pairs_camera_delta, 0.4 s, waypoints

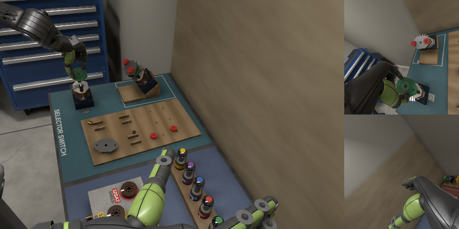R 43 71 291, 54 -43 72, 83 39 -39, 96, tips 15 -12 123, 21 106 124, 4 106 125, -13 107 122, -28 104 102. L -310 -145 905, -7 72 69, -38 62 -69, 25, tips 15 -20 124, 15 -76 125, 6 -45 63, -10 -43 56, -22 -42 51. Base. Camera 684, 9 -72 -69

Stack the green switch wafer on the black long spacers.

R: position x=-1 y=+0 z=+0 | L: position x=-2 y=+1 z=+2 rotation rx=-0.3 ry=+0.3 rz=-1.8 grip=-15 thumb thumb_x=+1 thumb_y=-19 thumb_z=-5 index index_x=+2 index_y=+19 index_z=-4 ring ring_x=+0 ring_y=+0 ring_z=+0 little little_x=+0 little_y=+0 little_z=+0 | base forward=+0 left=+0 turn_left=+0.0
